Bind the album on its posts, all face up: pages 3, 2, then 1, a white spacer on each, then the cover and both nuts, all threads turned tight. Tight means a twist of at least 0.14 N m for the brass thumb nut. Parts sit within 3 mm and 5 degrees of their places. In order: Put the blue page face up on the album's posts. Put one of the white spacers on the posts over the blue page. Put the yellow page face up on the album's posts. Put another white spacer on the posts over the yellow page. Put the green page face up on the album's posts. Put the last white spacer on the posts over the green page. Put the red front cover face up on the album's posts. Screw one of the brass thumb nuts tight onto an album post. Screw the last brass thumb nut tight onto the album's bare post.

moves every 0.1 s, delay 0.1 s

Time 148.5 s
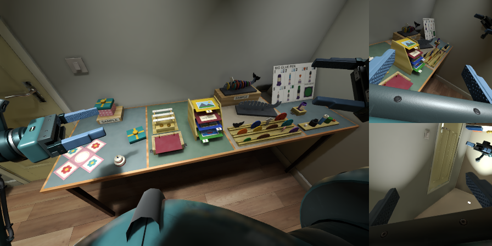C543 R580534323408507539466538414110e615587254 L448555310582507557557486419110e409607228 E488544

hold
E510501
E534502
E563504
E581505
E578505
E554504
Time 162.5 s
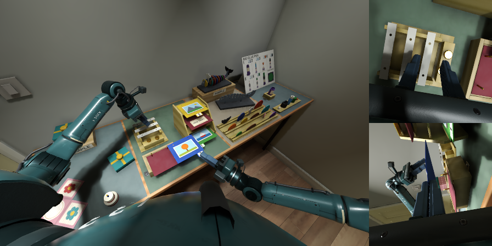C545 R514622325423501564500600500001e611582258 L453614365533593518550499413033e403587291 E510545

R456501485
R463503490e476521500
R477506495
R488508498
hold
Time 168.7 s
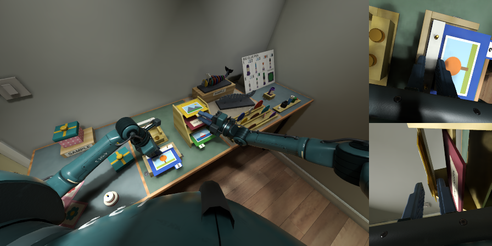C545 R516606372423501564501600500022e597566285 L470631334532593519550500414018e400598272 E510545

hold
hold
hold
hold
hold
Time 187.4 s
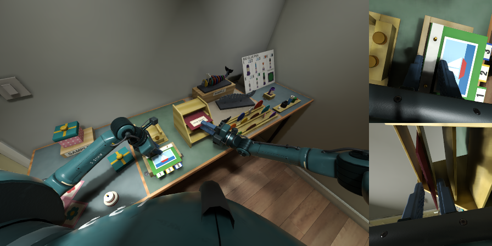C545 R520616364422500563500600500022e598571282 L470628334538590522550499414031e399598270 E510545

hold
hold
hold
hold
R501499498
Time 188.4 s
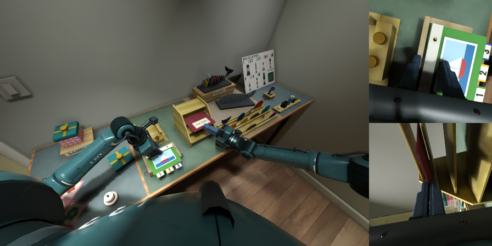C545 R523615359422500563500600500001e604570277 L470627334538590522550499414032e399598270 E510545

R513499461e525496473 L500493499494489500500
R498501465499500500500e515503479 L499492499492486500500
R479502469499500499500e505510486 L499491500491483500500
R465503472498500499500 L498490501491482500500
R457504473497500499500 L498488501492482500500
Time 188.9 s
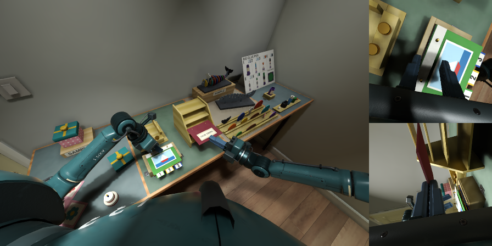C545 R525614340423502563501600498001e614569266 L470624334534592519567491427032e403600272 E510545

R454505473497500499500 L497487502492482500500e504497513
R454505473498500498500 L497488503492482501500e500493515
R454506474498500498500e479530493 L495490505492482501500e497489517
R455507474498500498500e476525500 L495492506492482501500e493485517
R455510475498500498500e474521506 L493494508493481501500e490483517
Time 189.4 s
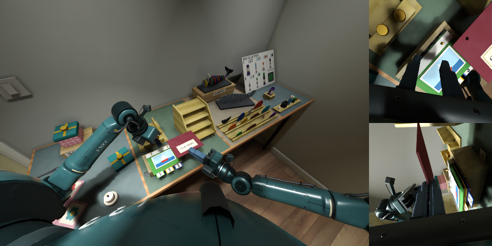C545 R502617326423507563503600493001e607585261 L468618335527595516587483454032e405598279 E510545

R458510479498500498500 L492496510493481501500e490482516
R464508487 L491499511493481501500e496488512
R474507494 L490501512494481501500e499491510
R485508497 L491503512494482501500e498491510
R494507499 L490503513494482502500e500493509
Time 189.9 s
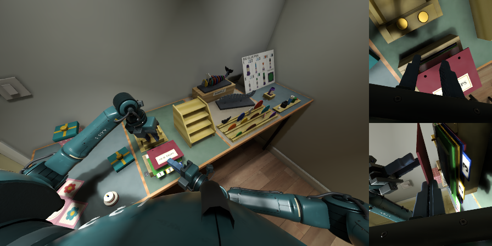C545 R482622317423511563506599490001e593594265 L464616340520597512598481489032e401591286 E510545

L489504513494481502500e503495508
L490504513495481502500e500492508
L491504512495481502500e500493508
L491503511496481502500e503496507
L492503509496481503500e502494508
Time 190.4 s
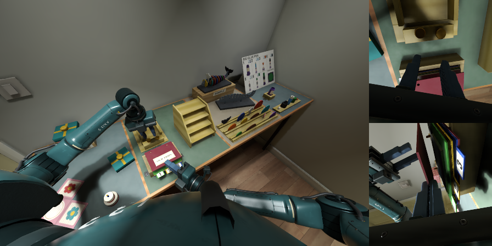C545 R480624317423511563506599490001e592595265 L459618347513599507596485524032e402587291 E510545

L493503508496481503500e501492509
L493503508496481503500
L494502507496481503500e504496507
L495502505496481503500e502493508
L496501504497481503500e500491508
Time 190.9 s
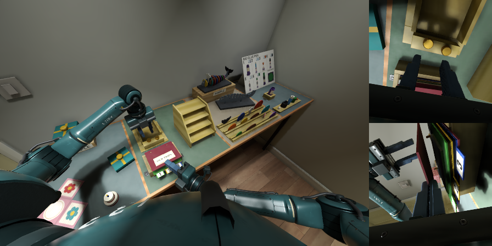C545 R480623317423511563506599490001e592595265 L455620351506600503582493557032e403584295 E510545

L496501503497481503500e499490507
L497500503498482503500e501493506
L498501502498485503500
L499501501499490502500e501497504
hold
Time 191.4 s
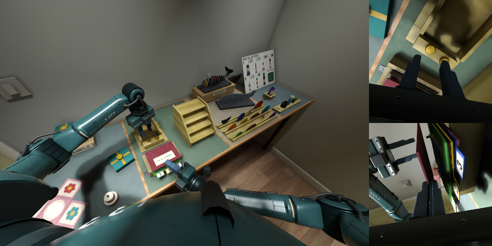C545 R480624317423511563506599490001e592595265 L453620353500600500560500580032e404581298 E510545

hold
hold
R500502500 L500502499500497500500
R500504500 L500505499500492500500
R500504500 L500509500500488500500
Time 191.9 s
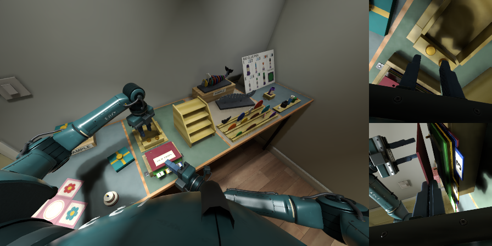C545 R480624317423511563506599490001e592595265 L453621353499600499554501584032e403580299 E510545

R500504500 L500513500500486500500
R500505500 L500518500500485500500
R500505500 L500521500500485500500
R500503500 L500520500500484500500
L500517500500485501500
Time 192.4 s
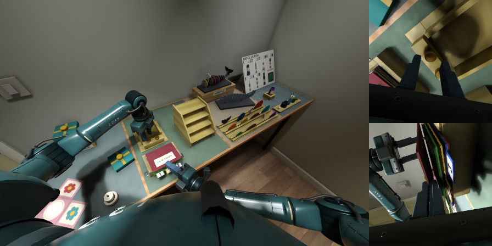C545 R480626317423511563506599490001e591596264 L453629353499600499530501595032e405583297 E510545

L500512500500487501500
L500510499500490500500
L500507500
L500505500
L500503500500500500500
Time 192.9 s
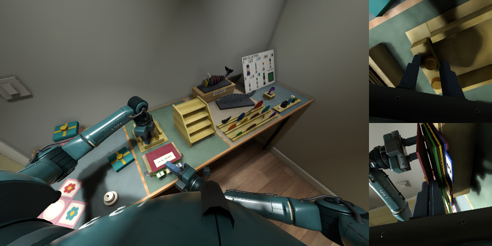C545 R480626317423511563506599490001e591596264 L453635353499600499513501599032e406586295 E510545

hold
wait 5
R499500499
hold
hold
R500500500
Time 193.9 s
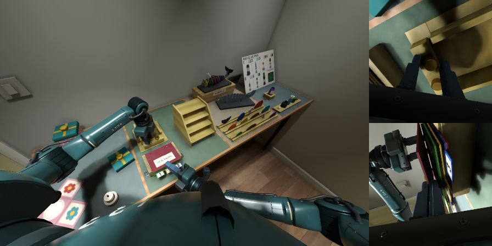C545 R480626317423511563506599490001e591596264 L453635353499600499513501599032e406586295 E510545

R500500500500500500510 L500500500500500500485
R500500500500500500507
hold
hold
R501500500 L500499500
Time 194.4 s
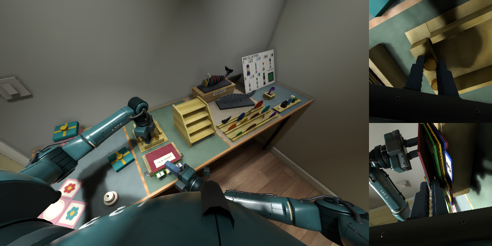C545 R480626317423511563506599490006e591596264 L453635353499600499513501599021e406586295 E510545

R503499498 L500495500500498500500
R506499495 L500488500500495500500
R509498493 L501478498500493500500
R512498491 L502470495500492500500
R518496490 L506472484500492500500e491491501
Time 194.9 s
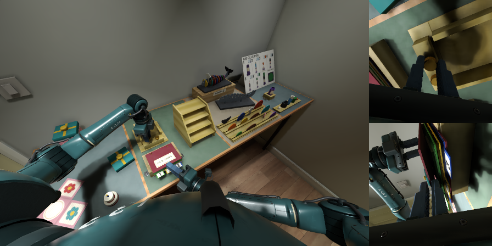C545 R482626315423511563506599490006e593596262 L453630352499600499507501600021e406586295 E510545

R525495491 L511480471500492500500e488494496
R533492496 L514490460500492500500
R539490500 L515497456499492500500
R538489503 L513501461499491500500
R532490502e523480491 L511504471500491500500
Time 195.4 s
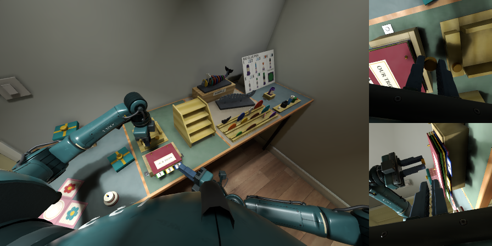C545 R497623312423511563506599490006e606590256 L459621337499600500492500600021e401585292 E510545

R522493502 L506509484500493500500
R513496502 L502511494499495500500
R506499501 L500508499499497500500
R502499500
hold
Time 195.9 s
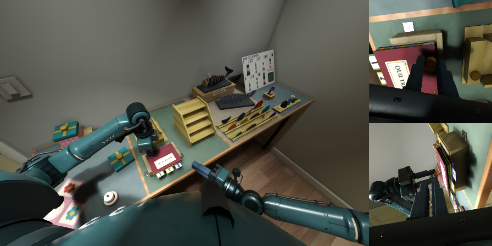C545 R507619313423511563506599490006e613583253 L461625329499600499481501598021e401589288 E510545

hold
L501502500
L501504500
L501505500
L500505500500502500500
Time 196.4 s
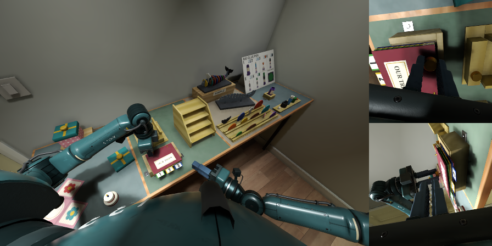C545 R507619313423511563506599490006e613583252 L462626329499600499481500598021e401589288 E510545

L500503500500513500500
L500503500500527500500
L500501501500541500500
L500500501500551500500
L500500500500555499500
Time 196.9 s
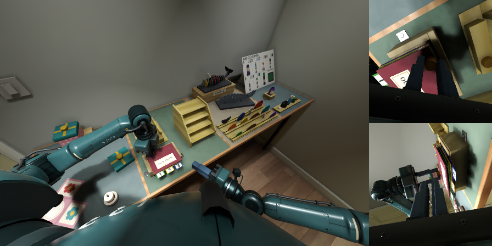C545 R507619313423511563506599490006e613583252 L462627329499600499525501597021e400586289 E510545

L500500500500556499500
L500500500500556500500
L500500500500556500500
L500500500500556500500
L500500500500556500500
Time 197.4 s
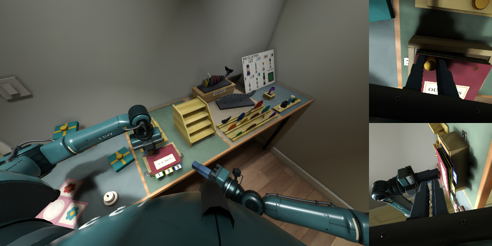C545 R507619313423511563506599490006e613583252 L462627329499600500595501531021e397580293 E510545

L501500500499556499500
L500500500499557500500
L500500500500557500500
L500500500500556500500
L500500500500556499500
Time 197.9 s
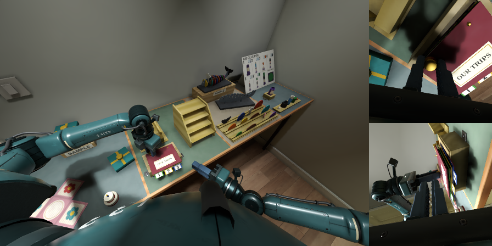C545 R507619313423511563506599490006e613583252 L462627329499600500576501435021e395574295 E510545

L500500500499556499500
L500500500499557500500
L500500500500556500500
L500500500500556500500
L500500500500556500500
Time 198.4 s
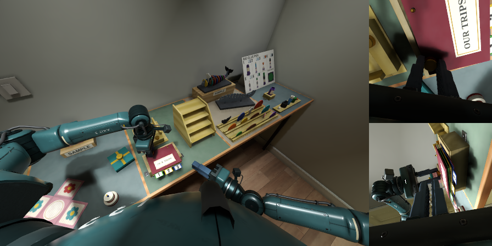C545 R507619313423511563506599490006e613583252 L462627329499600500486500401021e394570297 E510545

L500500500499557500500
L501500500499557500500
L501500500499556500500
L500500500500556500500
L500500500500556500500
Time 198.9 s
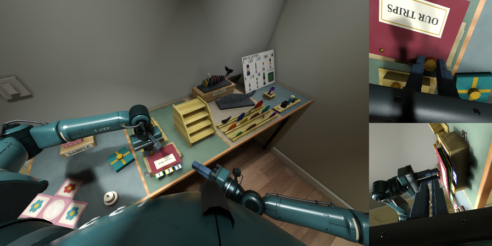C545 R507619313423511563506599490006e613583252 L462627329499600499408499460021e393566299 E510545

L500500500500556500500
L500500500499557500500
L500500500500555500500
L500500500500547500500
L500499500500536500500
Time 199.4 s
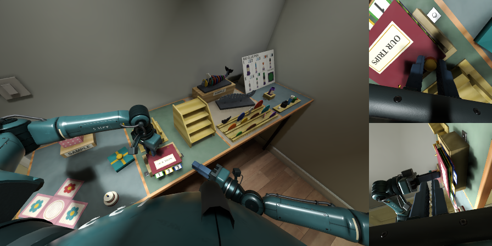C545 R507619313423511563506599490006e613583252 L462628329499600499416500555021e393563300 E510545

L500499500500521500500
hold
hold
L500500500500500500500
L500500500500498500510
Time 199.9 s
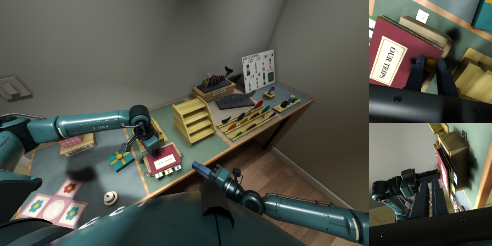C545 R507619313423511563506599490006e613583252 L462627329499600499433500574021e393562301 E510545

L500500500500488500507
L500500500500474500500
L500500500500461500500
L500500500500451500500
L500500500500447500500
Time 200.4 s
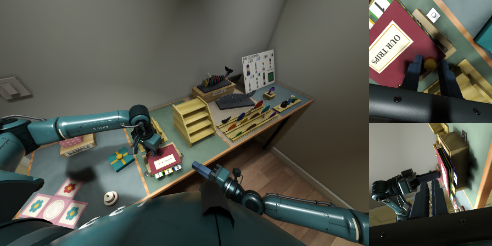C545 R507619313423511563506599490006e613583252 L462627329499600499408499540028e393563300 E510545

L500500500500446500500
L500500500500446500500
L500500500500446500500
L500500500500446500500
L500500500500446500500
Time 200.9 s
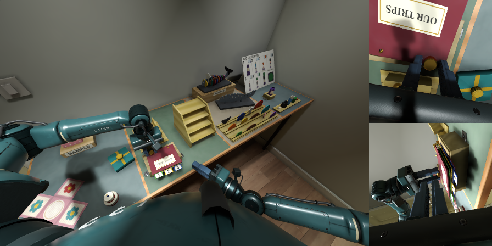C545 R507619313423511563506599490006e613583252 L462627329499600499415499447028e393567299 E510545

L500500500500446501500
L500500500500446501500
L500500500501446500500
L499500500501446500500e500504497
L500500500500446500500
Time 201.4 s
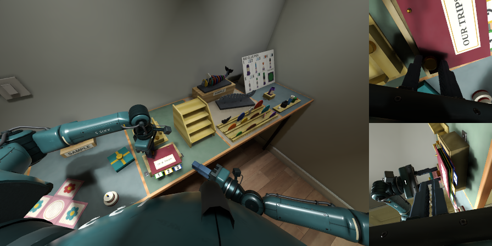C545 R507619313423511563506599490006e613583252 L462627329499600500496500400028e394570297 E510545

L500500500500446500500
L500501500500447500500
L500500500500447500500
L500500500500446500500
L500500500500446501500
